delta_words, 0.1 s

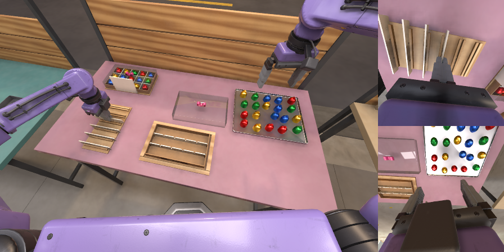R 288 358 393, 0 100 0, 100 0 3, 94. L -363 566 400, 0 100 0, 21 0 98, 2. Base. Head -2 58. Camera 1462, 0 85 53, 100 0 0

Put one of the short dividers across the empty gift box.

R near 1 L right 29 up 33 near 10 ccw 8 tipright 1 close 2 B500500500
